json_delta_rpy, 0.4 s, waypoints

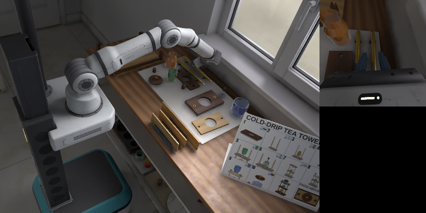R 789 113 837, 15 71 -69, 97 4 26, 30. Base. Camera -242 -906 1884, 44 54 -71, 84 -53 11

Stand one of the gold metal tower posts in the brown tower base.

{"arm": {"position": {"x": 14.0, "y": 16.3, "z": -45.4}, "rotation": {"roll": 0.0, "pitch": 0.0, "yaw": -0.5}}, "base": {"forward": 0.1, "left": 0.0, "turn_left": 0.0}}
